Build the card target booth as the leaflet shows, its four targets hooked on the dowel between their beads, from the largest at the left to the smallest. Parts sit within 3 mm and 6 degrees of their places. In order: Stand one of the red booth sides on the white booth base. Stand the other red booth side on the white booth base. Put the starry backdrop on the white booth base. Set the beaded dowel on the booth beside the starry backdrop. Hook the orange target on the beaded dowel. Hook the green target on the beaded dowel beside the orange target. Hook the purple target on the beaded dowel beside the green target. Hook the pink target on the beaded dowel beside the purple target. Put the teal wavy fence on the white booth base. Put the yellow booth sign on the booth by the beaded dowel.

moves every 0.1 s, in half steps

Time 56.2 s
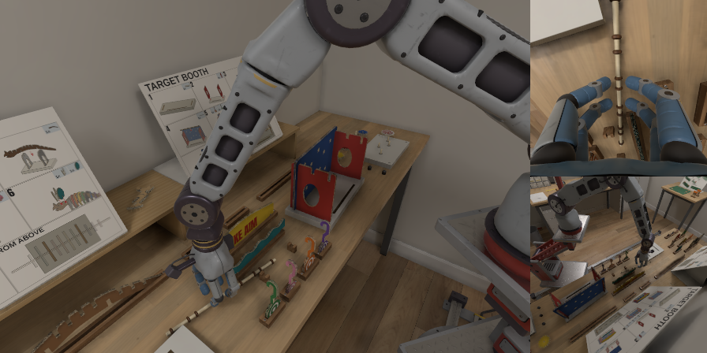C533 R473643355500600500436500577019t518482647i518518647m482518647r482482646e527503350

R510498510
hold
hold
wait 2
R502514502500498500500
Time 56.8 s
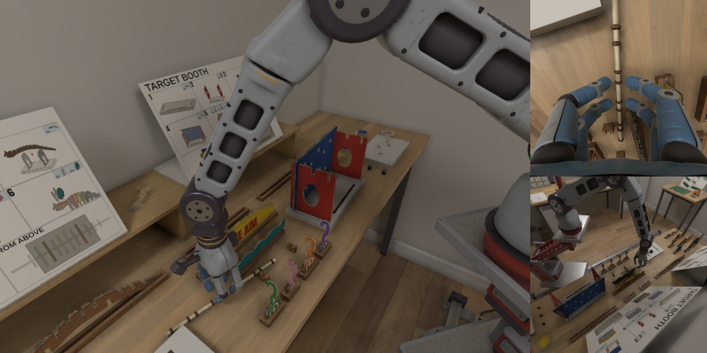C533 R474643356500600500436500577019t518482647i518518647m482518647r482482646e527502350

R505528505t500502500i500498500m500498500r500501501
R505534507500498500500t500506500i500495500m500495500r500504501
R503526504i500494500m500495500r500504500
R500516502t500506500i500494500m500494500r500506500
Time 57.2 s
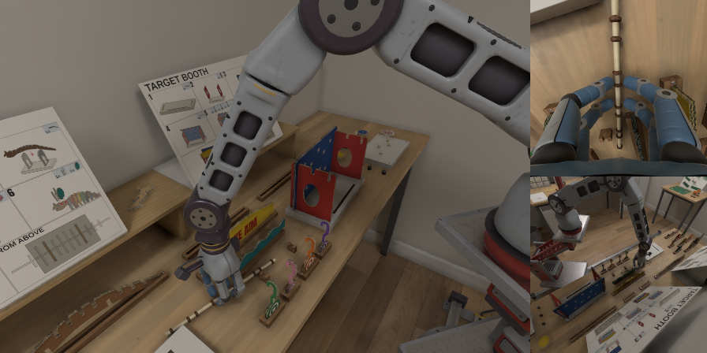C533 R475648357500600500435500576011t518487647i518514647m482514647r482485647e525506351

R500506500t500502499i500497499m500497499r500503499
Rt500505498i500494497m500493497r500507497
Ri500494498r500506498
hold
